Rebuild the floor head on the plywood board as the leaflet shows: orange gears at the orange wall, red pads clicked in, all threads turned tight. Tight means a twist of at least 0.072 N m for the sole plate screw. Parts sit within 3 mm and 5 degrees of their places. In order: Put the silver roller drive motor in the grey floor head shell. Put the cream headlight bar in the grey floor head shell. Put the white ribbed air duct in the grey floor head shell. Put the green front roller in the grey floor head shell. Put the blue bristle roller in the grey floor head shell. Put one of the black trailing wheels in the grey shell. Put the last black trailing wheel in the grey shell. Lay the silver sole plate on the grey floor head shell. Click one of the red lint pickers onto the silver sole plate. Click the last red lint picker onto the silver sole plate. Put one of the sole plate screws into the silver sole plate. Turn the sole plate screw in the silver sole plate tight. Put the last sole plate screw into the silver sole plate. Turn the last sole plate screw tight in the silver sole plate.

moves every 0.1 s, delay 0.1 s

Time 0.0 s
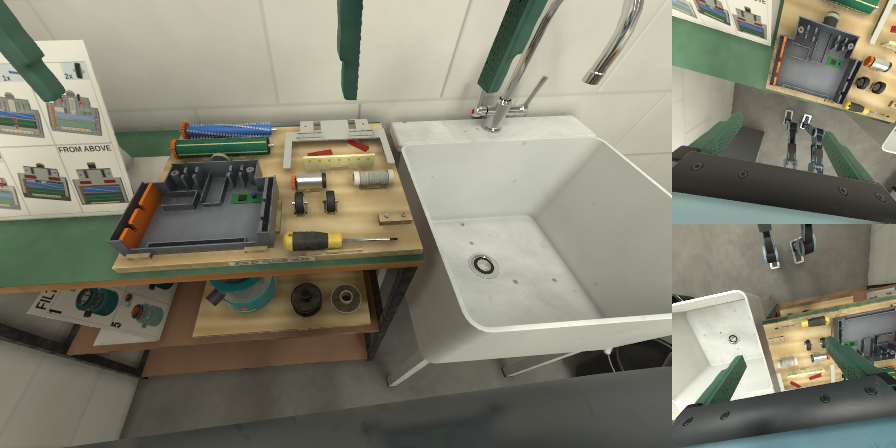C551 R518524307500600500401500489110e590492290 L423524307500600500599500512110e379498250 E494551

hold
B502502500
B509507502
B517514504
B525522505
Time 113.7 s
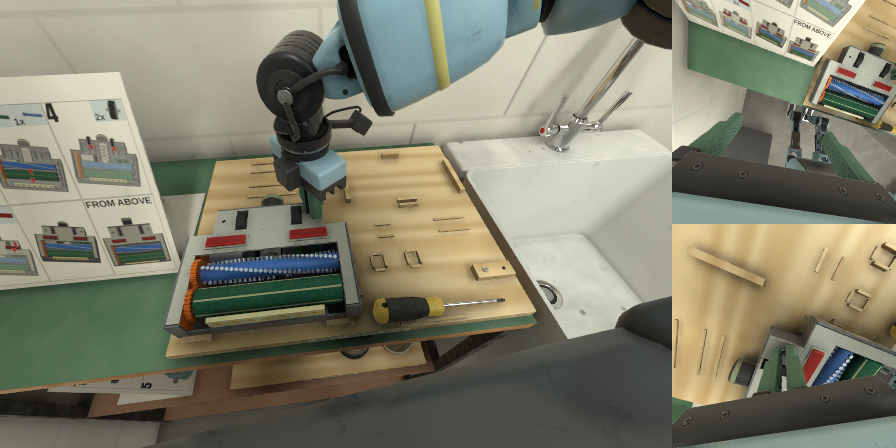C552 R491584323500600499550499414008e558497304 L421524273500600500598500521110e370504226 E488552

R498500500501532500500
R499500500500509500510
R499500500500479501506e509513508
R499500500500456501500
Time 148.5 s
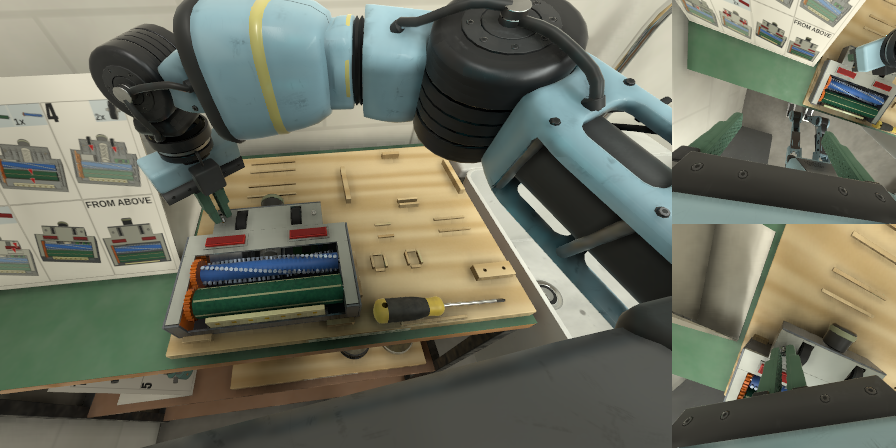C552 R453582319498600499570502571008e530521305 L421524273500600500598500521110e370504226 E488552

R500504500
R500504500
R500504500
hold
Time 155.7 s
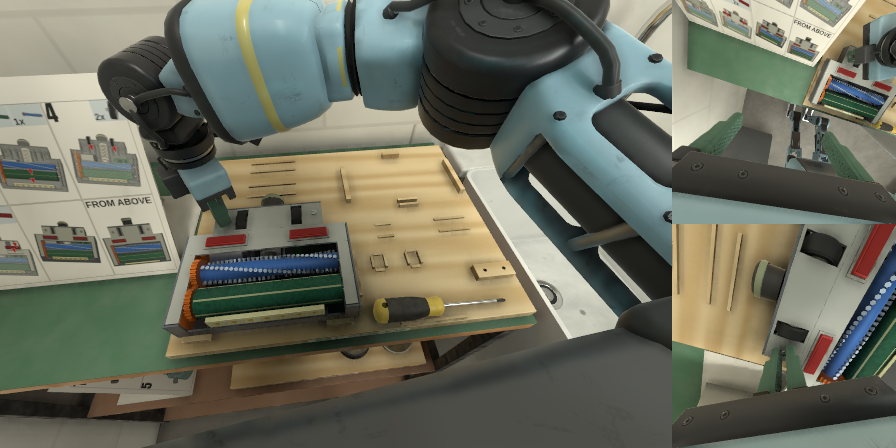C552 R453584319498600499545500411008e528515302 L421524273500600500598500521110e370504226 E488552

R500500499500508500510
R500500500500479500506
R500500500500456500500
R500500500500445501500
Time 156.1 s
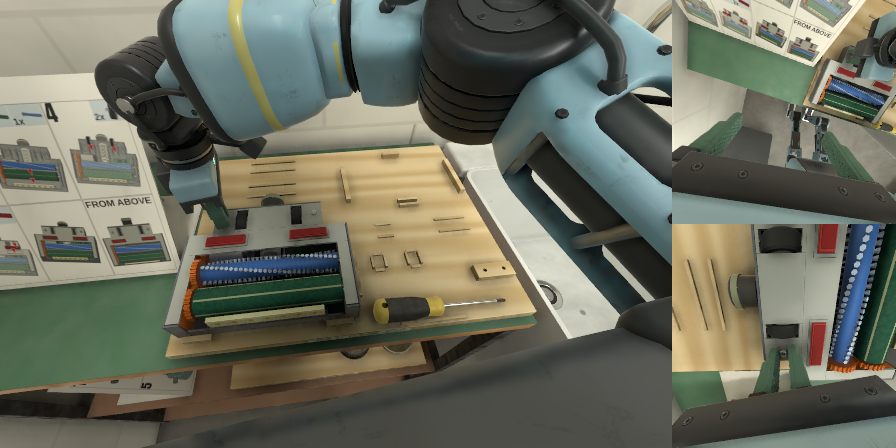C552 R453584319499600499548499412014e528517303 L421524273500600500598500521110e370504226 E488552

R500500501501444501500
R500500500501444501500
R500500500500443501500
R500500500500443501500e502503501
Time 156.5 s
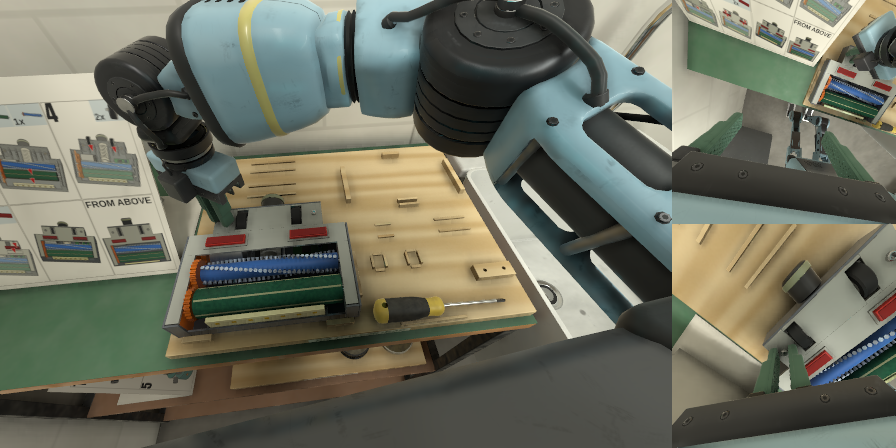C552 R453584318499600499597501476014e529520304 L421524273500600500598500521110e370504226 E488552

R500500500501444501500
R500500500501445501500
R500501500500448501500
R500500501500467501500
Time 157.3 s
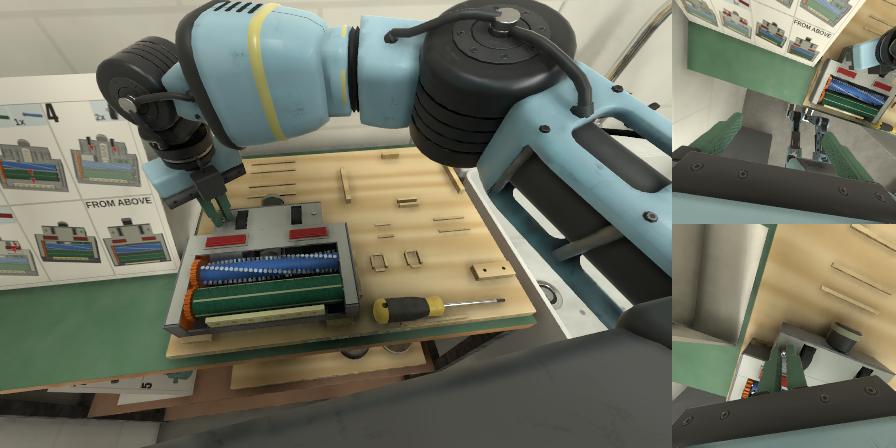C552 R453584319499600499584502553008e530522305 L421524273500600500598500521110e370504226 E488552

R500500500499557499500
R500500499499557499500
R500500499499556499500
R500500499499555499500
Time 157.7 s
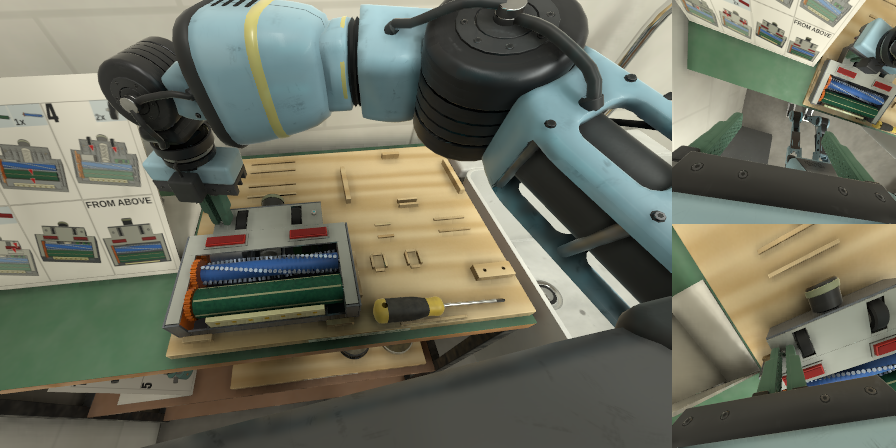C552 R453584319498600499596501473008e530519304 L421524273500600500598500521110e370504226 E488552

R499500499499556499500e496491496
R499499499499556498500
R499499499499552499500
R499499499499533500500
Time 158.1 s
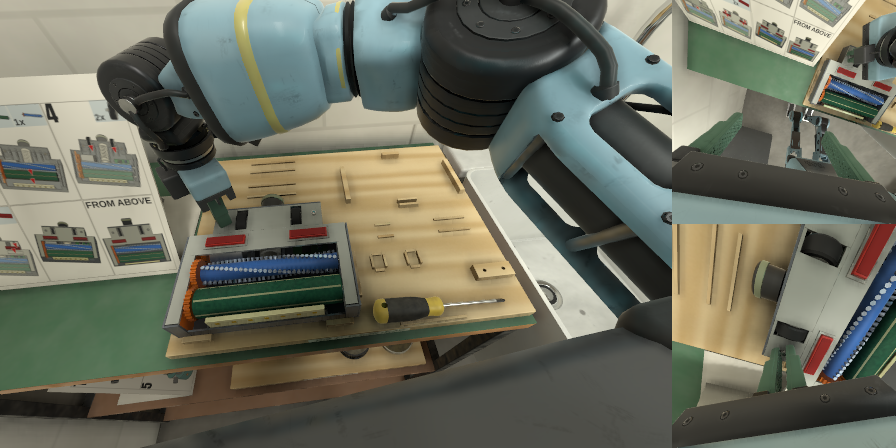C552 R453584319499600499545499411008e528516302 L421524273500600500598500521110e370504226 E488552

R499499499500512500500
hold
hold
R499499499500477501510
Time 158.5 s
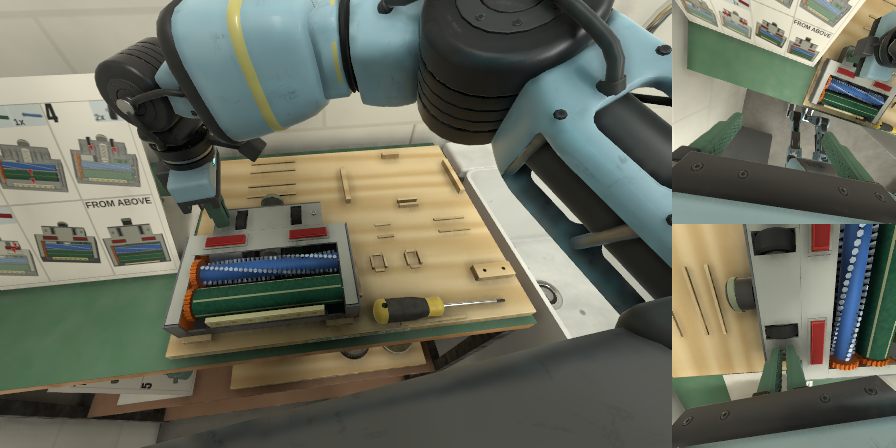C552 R453584319499600499527500404008e528515302 L421524273500600500598500521110e370504226 E488552

R499499500500453501506
R500500500500444501500
R501501501501443501500
R501500501501444501500
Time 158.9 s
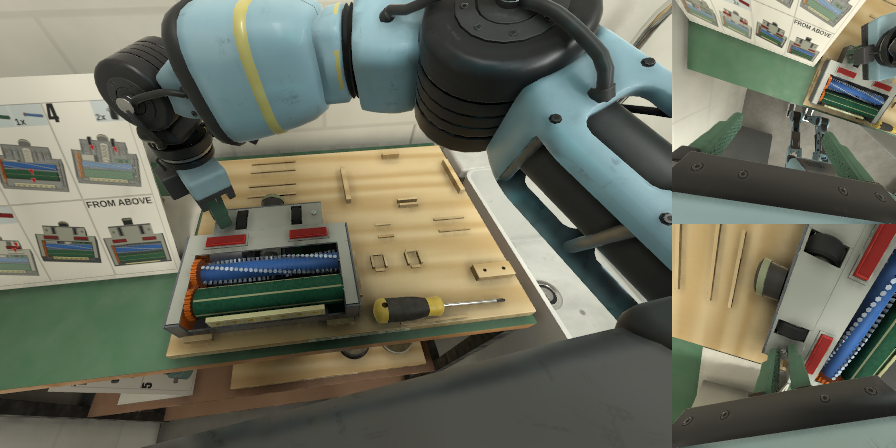C552 R453584318499600499579500439014e529519303 L421524273500600500598500521110e370504226 E488552

R500500500501444501500
R500500500501444501500
R500500500500444501500
R500500500501444501500e501503501
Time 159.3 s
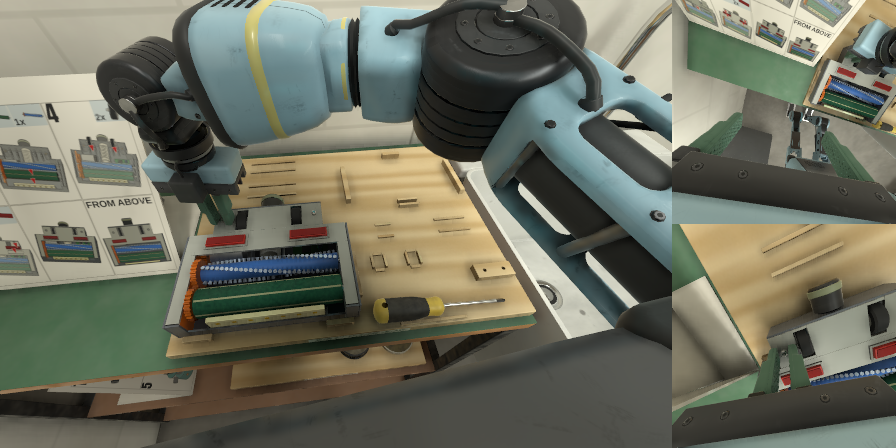C552 R453584319498600499598502518014e530522305 L421524273500600500598500521110e370504226 E488552

R500500500501447501500
R500500500500466500500
R500500501500492500486
R500501500500522500500
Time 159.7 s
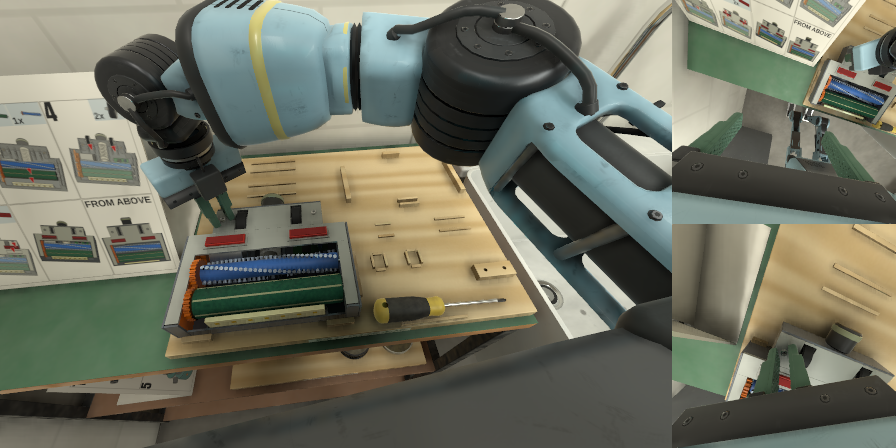C552 R453584318499600498571502571014e530522305 L421523272500600500598500521110e370504226 E488552

R500500500500544499500
R500500500499554499500
R500500500499556499500
R500500500499556499500
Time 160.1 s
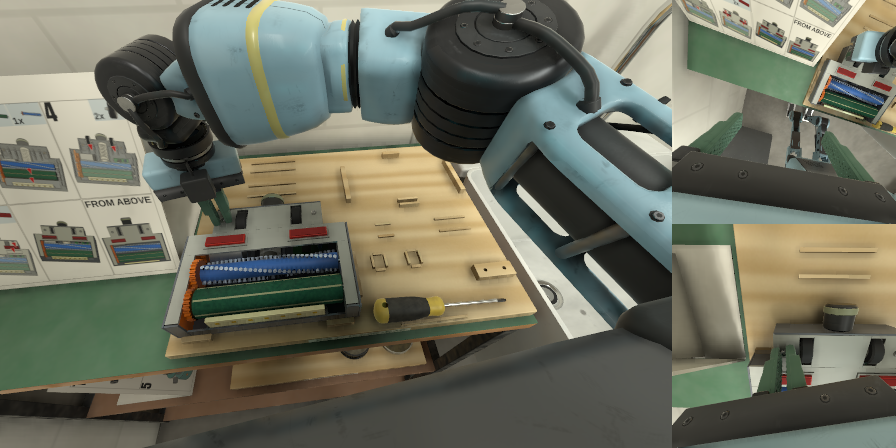C552 R453584319498600498599502514008e530520304 L421524272500600500598500521110e370504226 E488552

R500500500499556499500
R500500500500556499500
R500500500499556498500e496489495
R500500500499556498500
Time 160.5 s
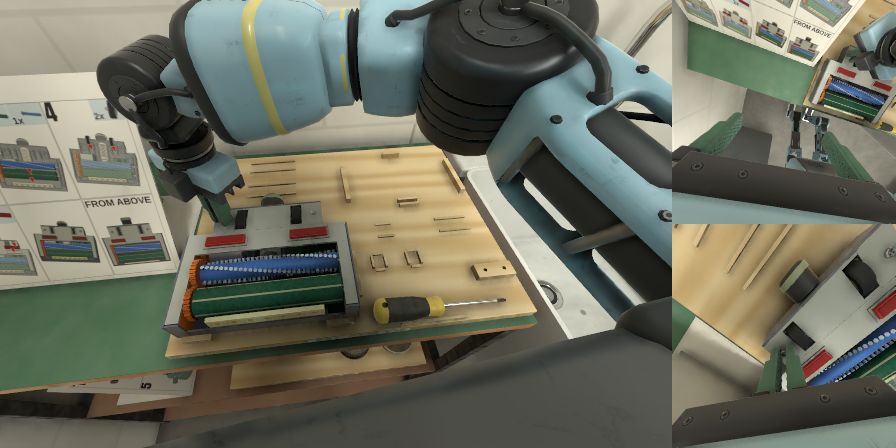C552 R453584319498600499577501436008e529517303 L421524272500600500598500521110e370503226 E488552

R500500500499552499500
R499500500500533500500
R499500500500508500510
R500500500500479500506
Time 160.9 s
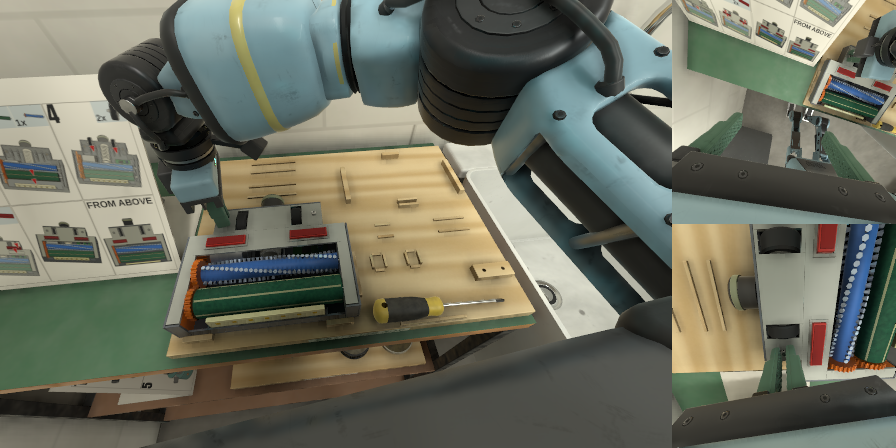C552 R453584319499600499528499404008e528515302 L421524273500600500598500521110e370504226 E488552

R500500500500456501500
R500500500501445501500
R500500500501444501500
R500500500501444501500
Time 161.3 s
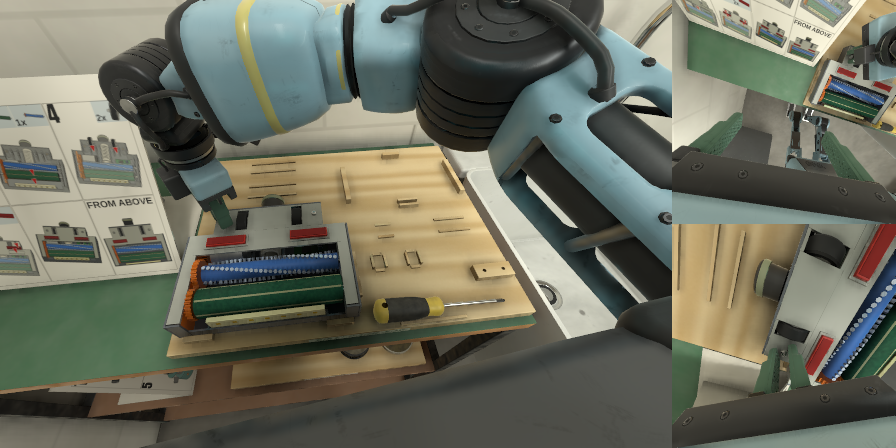C552 R453584319498600499580501439014e529518303 L421524273500600500598500521110e370504226 E488552

R500500500501444501500
R500500500501443501500
R500500500501444501500
R500500501501444501500
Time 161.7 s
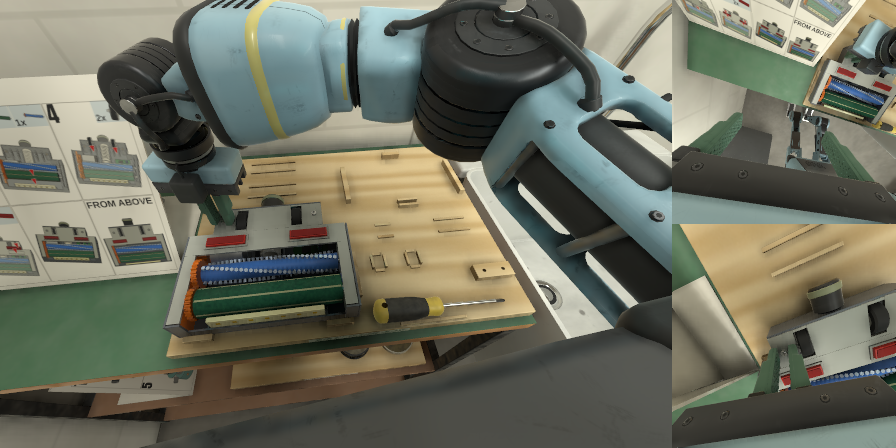C552 R453584319498600499598502518014e530522305 L421524273500600500598500521110e370504226 E488552

R500500500501447500500
R500500500500467500500
R500500500500492500486
R501500500500521500500
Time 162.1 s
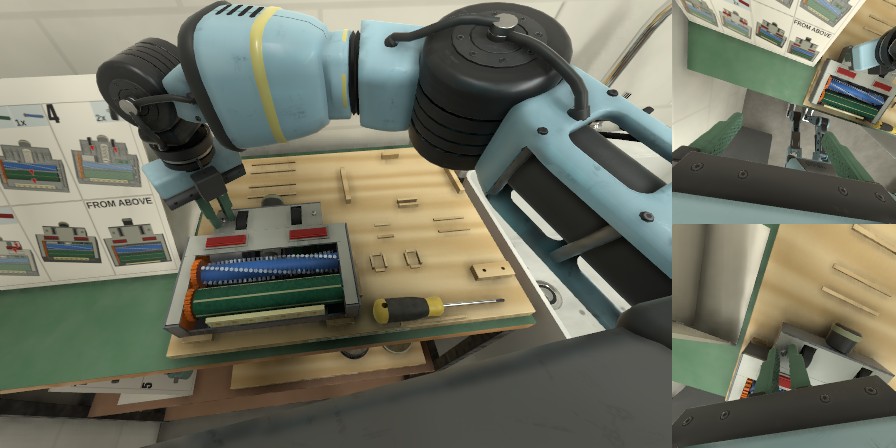C552 R453584319499600499571502570014e530524305 L421524273500600500598500521110e370504226 E488552

R500500500500544499500
R500500500499555499500e498491497
R500500500499557499500
R500500500499556499500
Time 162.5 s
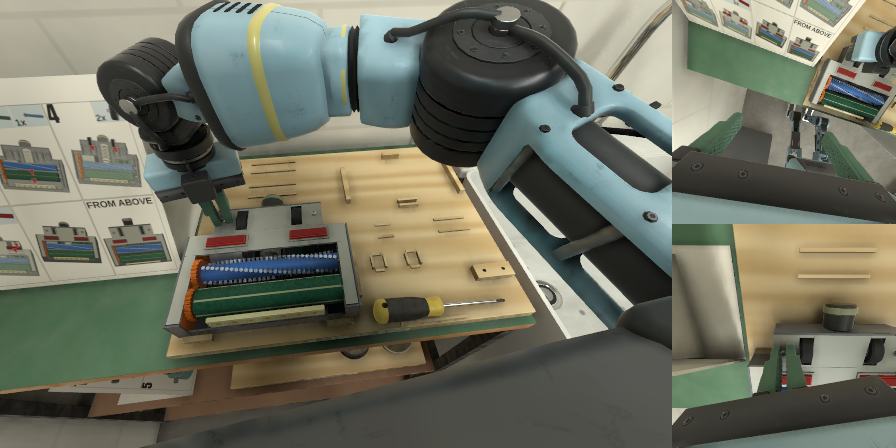C552 R453584319499600499599502514008e529520304 L421524273500600500598500521110e370504226 E488552

R500500500499555499500
R500500500500556499500
R500500499500556499500
R500500499499556499500
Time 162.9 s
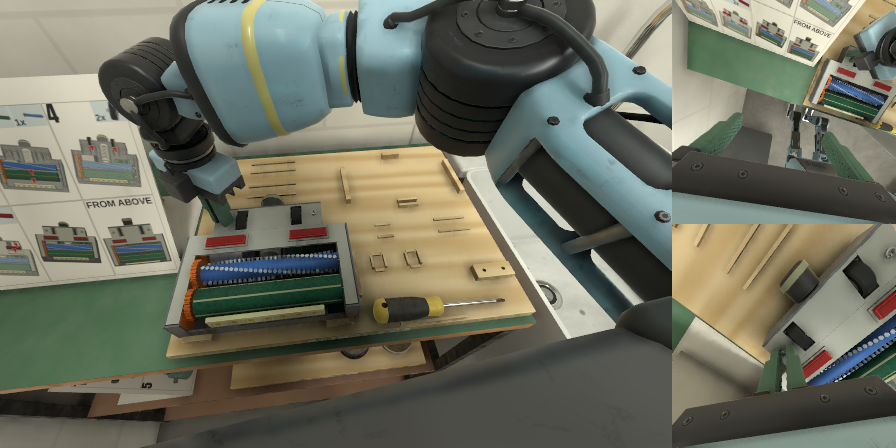C552 R453584319498600499577501437008e529517303 L421524273500600500598500521110e370504226 E488552

R499500499498553499500
R499500500499534499500
R499500500500508500510
R499500500500478500506
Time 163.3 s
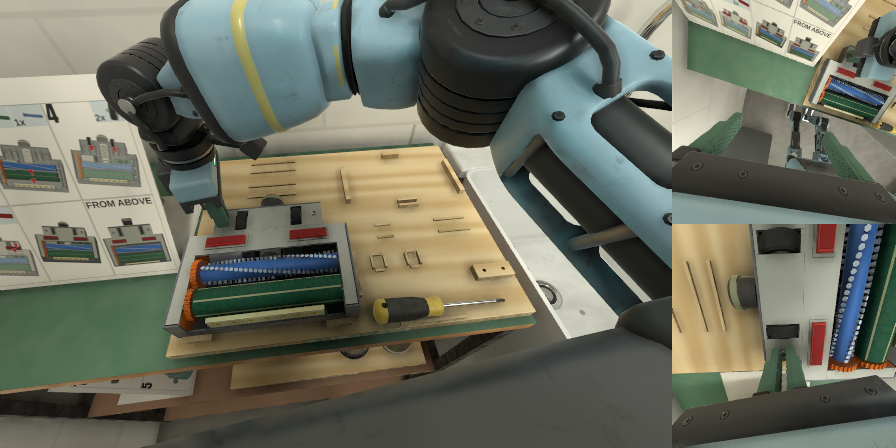C552 R453584319499600499528499404008e528516302 L421524273500600500598500521110e370504226 E488552

R500500500500456501500
R500500500500446501500
R500500500501443501500
R500500500501443501500
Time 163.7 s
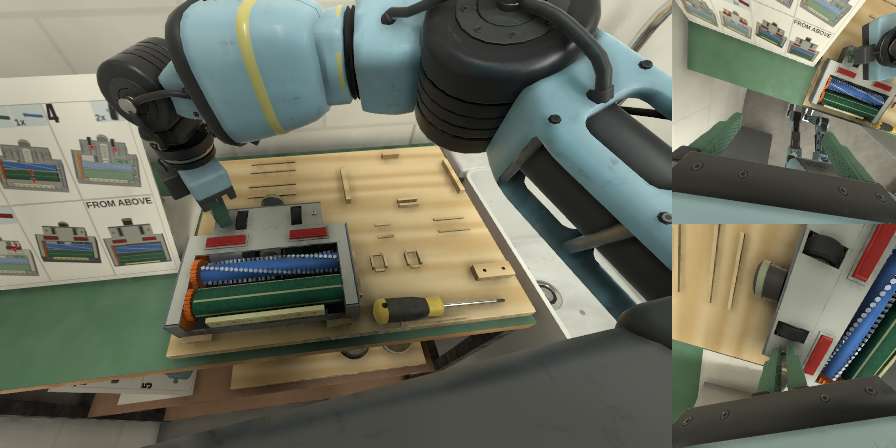C552 R453584319499600499579500439014e529519304 L421524273500600500598500521110e370504226 E488552

R500500500500444501500
R500500500500444501500
R500500500501444501500e501503501
R500500500501443501500
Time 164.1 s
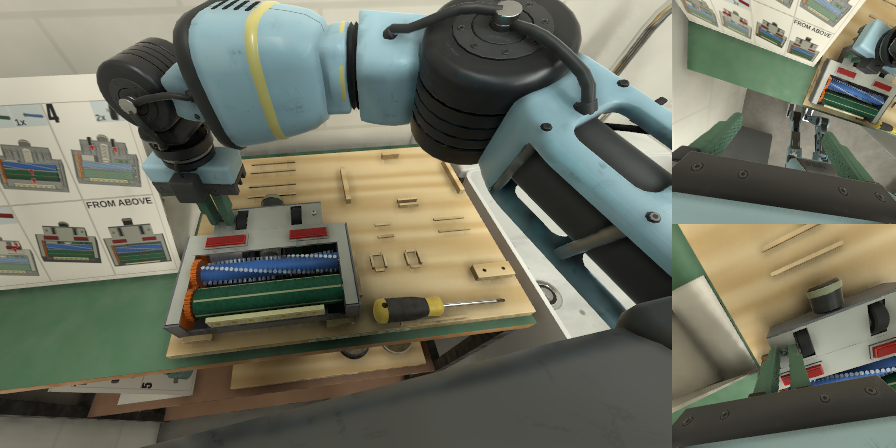C552 R453584319499600498598501518014e530522304 L421524273500600500598500521110e370504226 E488552

R500500500501447501500
R500499501500467501500
hold
R500501500500498500500
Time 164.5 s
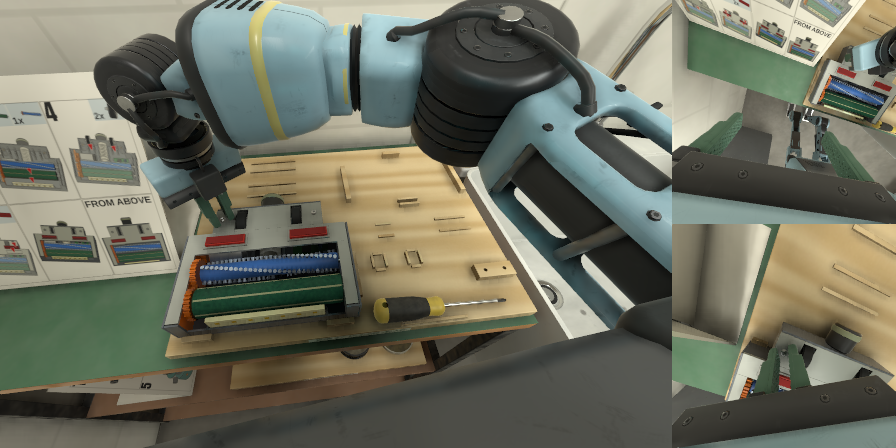C552 R453583319499600499571502571014e530523305 L421523272500600500598500521110e370504226 E488552

hold
hold
R500500500500524500486
R500500500499547499500
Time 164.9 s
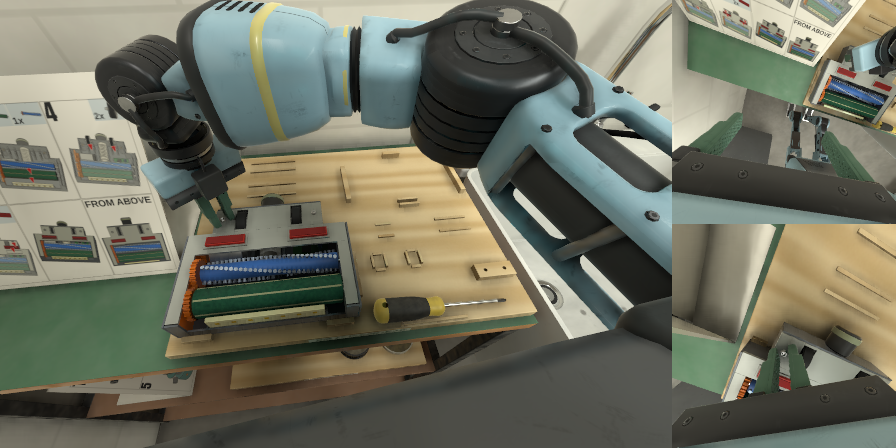C552 R453584318499600499573502569014e530522305 L421523272500600500598500521110e370504226 E488552

R500499500499556499500
R500499500500556499500
R500499500500556499500
R500499500499556499500e498491497
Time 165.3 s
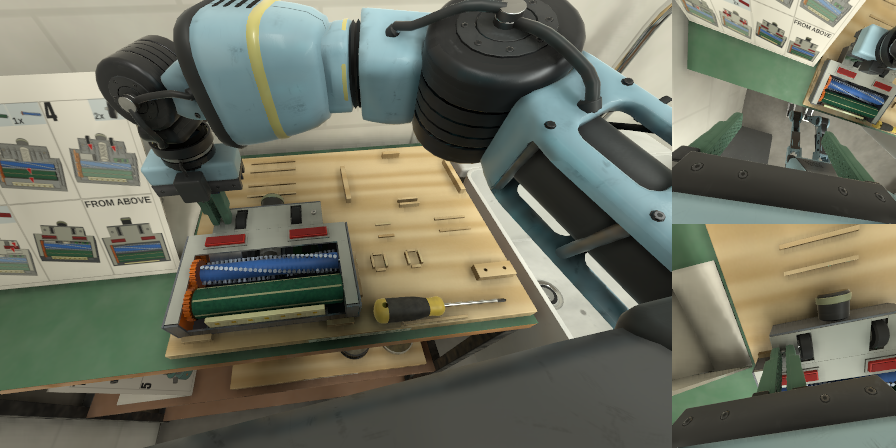C552 R453584318499600499600501494008e530520304 L421524272500600500598500521110e370504226 E488552

R500499500499556499500
R500499500499556499500
R500499500499556499500
R500499500499553499500
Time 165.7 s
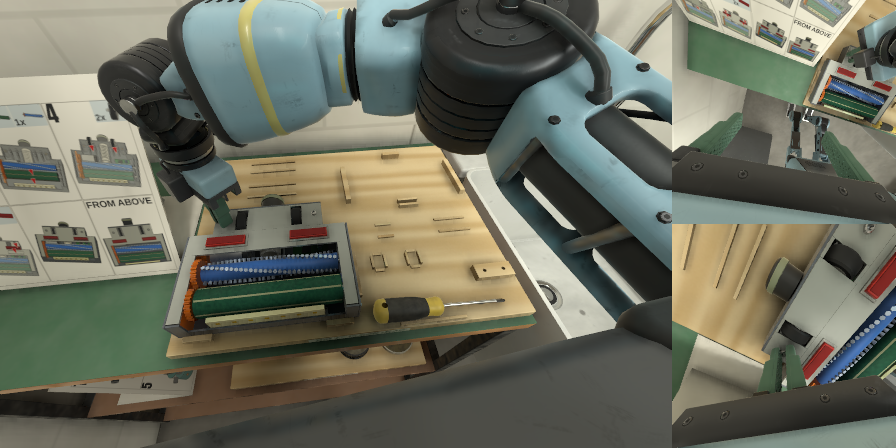C552 R453584319498600499562500422008e529517303 L421524273500600500598500521110e370504226 E488552

R500499500500533499500
R500499500500508499510
R500499500500479500506
R500500500500456501500
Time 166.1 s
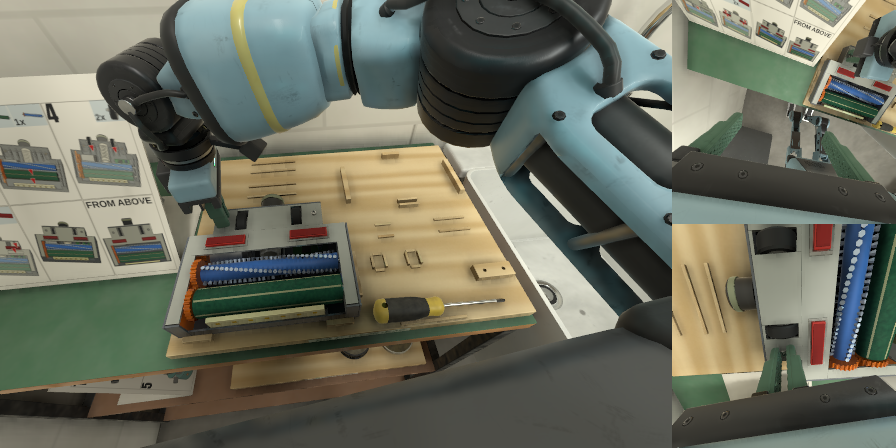C552 R453584319499600499533499406018e528516303 L421524273500600500598500521110e370504226 E488552

R500501500501446501500
R500500500501444501500
R500500500501444501500
R501500500501444501500
